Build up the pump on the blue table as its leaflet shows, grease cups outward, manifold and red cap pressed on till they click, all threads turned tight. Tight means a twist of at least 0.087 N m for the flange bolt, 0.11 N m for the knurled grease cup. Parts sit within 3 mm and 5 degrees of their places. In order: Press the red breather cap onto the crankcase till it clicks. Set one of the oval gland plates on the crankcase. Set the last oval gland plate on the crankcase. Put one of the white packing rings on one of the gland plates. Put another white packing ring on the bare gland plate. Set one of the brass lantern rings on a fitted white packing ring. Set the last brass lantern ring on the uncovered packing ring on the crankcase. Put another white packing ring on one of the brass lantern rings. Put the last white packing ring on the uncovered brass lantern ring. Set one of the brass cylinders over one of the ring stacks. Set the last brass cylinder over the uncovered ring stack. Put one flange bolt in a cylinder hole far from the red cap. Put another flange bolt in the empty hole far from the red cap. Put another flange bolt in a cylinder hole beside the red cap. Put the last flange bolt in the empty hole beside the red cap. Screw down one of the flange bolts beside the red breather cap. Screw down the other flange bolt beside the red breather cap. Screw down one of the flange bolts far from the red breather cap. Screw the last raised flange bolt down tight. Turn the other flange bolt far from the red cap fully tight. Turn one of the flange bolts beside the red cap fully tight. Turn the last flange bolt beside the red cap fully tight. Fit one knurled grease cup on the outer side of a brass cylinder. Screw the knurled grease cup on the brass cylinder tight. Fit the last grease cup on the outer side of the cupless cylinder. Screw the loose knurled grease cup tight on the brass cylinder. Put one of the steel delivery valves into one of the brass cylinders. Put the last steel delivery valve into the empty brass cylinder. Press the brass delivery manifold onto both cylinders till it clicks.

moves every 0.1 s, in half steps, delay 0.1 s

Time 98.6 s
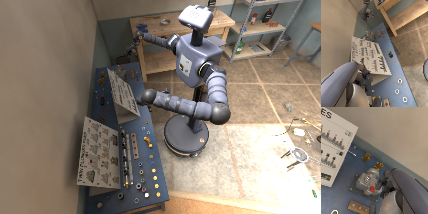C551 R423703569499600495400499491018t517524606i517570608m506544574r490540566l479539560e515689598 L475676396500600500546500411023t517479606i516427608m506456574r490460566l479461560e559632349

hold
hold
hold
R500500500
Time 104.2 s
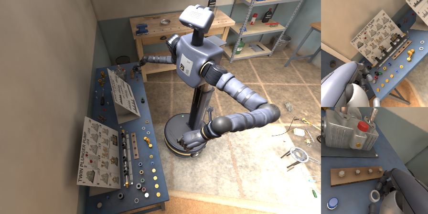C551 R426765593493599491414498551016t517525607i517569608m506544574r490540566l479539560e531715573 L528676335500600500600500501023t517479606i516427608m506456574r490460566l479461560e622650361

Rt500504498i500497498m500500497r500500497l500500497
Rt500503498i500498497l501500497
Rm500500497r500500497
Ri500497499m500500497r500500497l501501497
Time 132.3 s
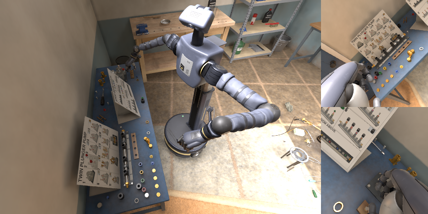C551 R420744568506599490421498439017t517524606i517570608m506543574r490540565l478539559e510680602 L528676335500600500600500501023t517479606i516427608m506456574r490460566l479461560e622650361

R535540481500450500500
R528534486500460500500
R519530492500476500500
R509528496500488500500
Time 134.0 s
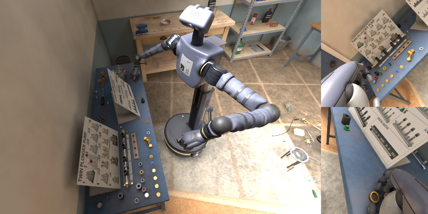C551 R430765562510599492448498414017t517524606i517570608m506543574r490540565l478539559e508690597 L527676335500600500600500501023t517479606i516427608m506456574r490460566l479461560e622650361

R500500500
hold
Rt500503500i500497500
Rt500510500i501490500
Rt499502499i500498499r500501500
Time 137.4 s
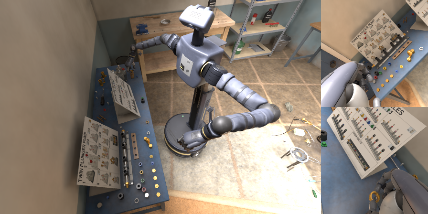C551 R414735564508599490432499426010t517529607i518563608m507544563r490542556l478542551e498674602 L528676335500600500600500501023t517479606i516427608m506456574r490460566l479461560e622650361

R395472517498538500500
R409478515498534500500e436452487
R425486511500528502500
R439492511502524502500
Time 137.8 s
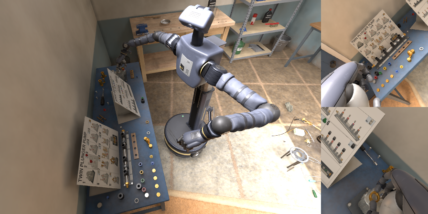C551 R393729567506599487416498446010t517529607i518563608m507544563r490542556l478542551e484664599 L527676335500600500600500501023t517479606i516427608m506456574r490460566l479461560e622650361

R463506510500516502500
R483514506
R496516501
hold
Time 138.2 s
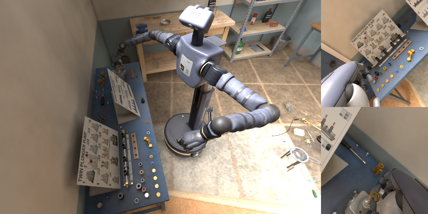C551 R386731569505599487411498454010t517529607i518563608m507544563r490542556l478542551e480664597 L527676335500600500600500501023t517479606i516427608m506456574r490460566l479461560e622650361

hold
hold
R500502500
R500506502
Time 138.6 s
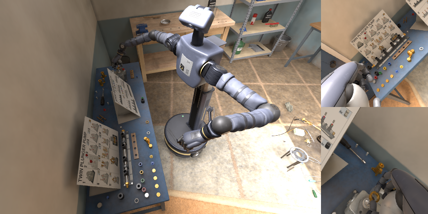C551 R386731569504599487411498454010t517529607i518563608m507544563r490542556l478542551e481665597 L527676335500600500600500501023t517479606i516427608m506456574r490460566l479461560e622650361

R500510502
R500512502
R500512502
R500510500
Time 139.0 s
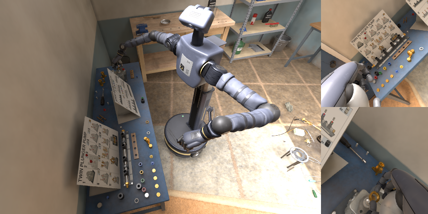C551 R386733569504599487411498454010t517529607i518563608m507544563r490542556l478542551e481667597 L527676335500600500600500501023t517479606i516427608m506456574r490460566l479461560e622650361

R500510500
R500510500
R500510500
R500512500502500500500
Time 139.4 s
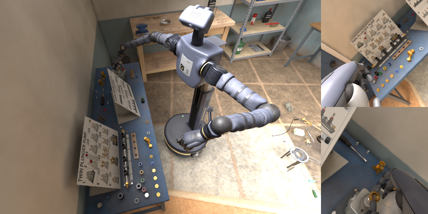C551 R386735569504599487411498454010t517529607i518563608m507544563r490542556l478542551e480668596 L528676335500600500600500501023t517479606i516427608m506456574r490460566l479461560e622650361

R500512500
R502512500
R502510500
R500510500
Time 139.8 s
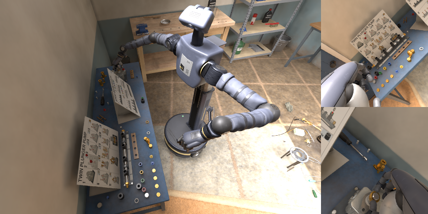C551 R386738569504599488411498454009t517530606i518563608m507544563r490542556l478542551e480670595 L527676335500600500600500501023t517479606i516427608m506456574r490460566l479461560e622650361

R500512500
R500512500
R500508500
hold
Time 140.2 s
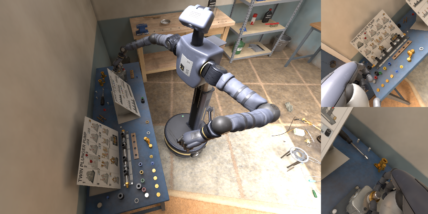C551 R386740569504599488411498454009t517530606i518563608m507544563r490542556l478542551e480672595 L527676335500600500600500501023t517479606i516427608m506456574r490460566l479461560e622650361

hold
hold
Rt500502499i500497498r500501500
Rt500501500i500499500r500500499
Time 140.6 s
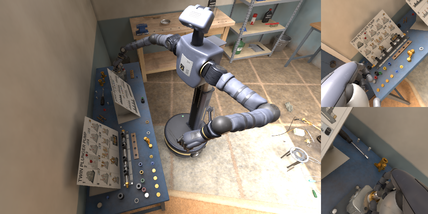C551 R386740569504599488411498454009t517530606i518563608m507544563r490542556l478542551e480672595 L527676335500600500600500501023t517479606i516427608m506456574r490460566l479461560e622650361

Rt500498500i500501500r500499500
Rt500497500i500503500r500499500
Rt500495501i500504500
Rt499495500i499505500m500499503r500500502l500499501
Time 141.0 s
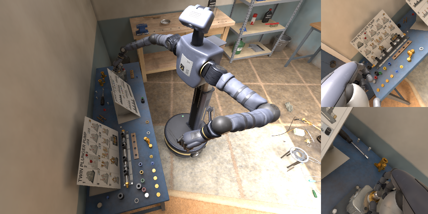C551 R386740569504599488411498454013t517527607i518566608m507544563r490541556l478542551e480672595 L528676335500600500600500501023t517479606i516427608m506456574r490460566l479461560e622650361

Rt499498500m500500506r500499503l501497503
Rt500500499i500502499m500498507r500499507l501498505
R500492500i500500499m500500506l500499503
R502478500m500500505l500500502
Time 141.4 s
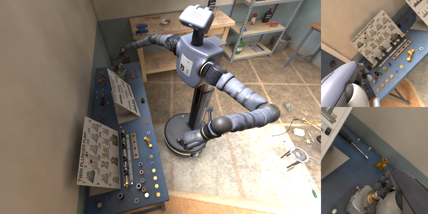C551 R386740569504599488411498454017t517524607i517570608m507543569r490540561l479539555e480672595 L527676335500600500600500501023t517479606i516427608m506456574r490460566l479461560e622650361

R502468500m500501504r500500502l500500502e498468511
R500464500r500500502e498464511
R500468500r500500502
R500476500r500500502l501500502
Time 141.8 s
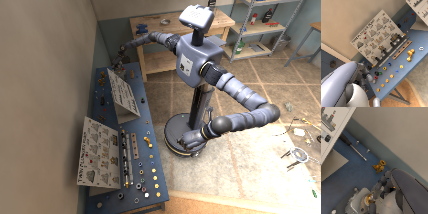C551 R386734569504599488411498454017t517524606i517570608m507544574r490540564l478539557e480665597 L528676335500600500600500501023t517479606i516427608m506456574r490460566l479461560e622650361

R500484500
hold
Rl500500501
hold
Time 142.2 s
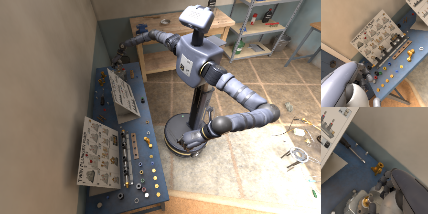C551 R386731569504599488411498454017t517525606i517570608m507544574r490540566l479539559e480663597 L528676335500600500600500501023t517479606i516427608m506456574r490460566l479461560e622650361

hold
Re506512499
Re511534496
Re512552491
Re511560485
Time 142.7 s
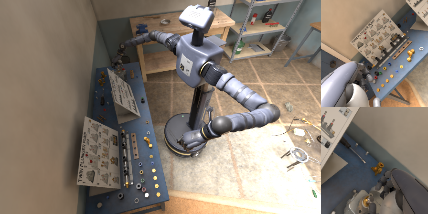C551 R386731569504599488411498454017t517525606i517570608m507544574r490540566l479539559e482670596 L527676335500600500600500501023t517479606i516427608m506456574r490460566l479461560e622650361

Re510560482
Re507560476
Re504544481
hold
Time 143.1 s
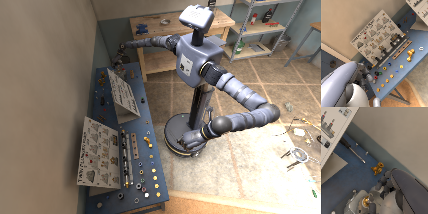C551 R386731569504599488411498455017t517525606i517570608m507544574r490540566l479539559e483681592 L527676335500600500600500501023t517479606i516427608m506456574r490460566l479461560e622650361

R500500500500500500500
hold
hold
R500478500t500499500
R500452500
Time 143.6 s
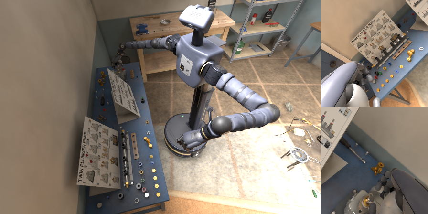C551 R386731569504599488411498455017t517525606i517570608m507544574r490540566l479539559e483681592 L528676335500600500600500501023t517479606i516427608m506456574r490460566l479461560e622650361

R500422500
R505404493
R521406463500502500500
R541428430500504500500
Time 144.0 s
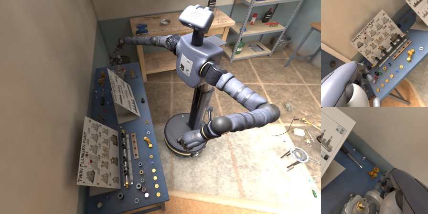C551 R387713568504599488411498455018t517524606i517570608m507544574r490540566l479539559e484675596 L527676335500600500600500501023t517479606i516427608m506456574r490460566l479461560e622650361

R554470407500504498500
R560506396500504498500
R562530393500506500500
R559538392498506500500
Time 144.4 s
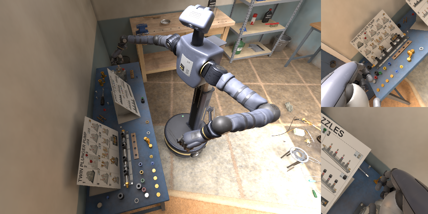C551 R398709548504599488409498458018t517524606i517570608m507544574r490540566l479539559e489679597 L528676335500600500600500501023t517479606i516427608m506456574r490460566l479461560e622650361

R559540392498504500500
R562540393500504498500
R562538393500506498500
R561538391
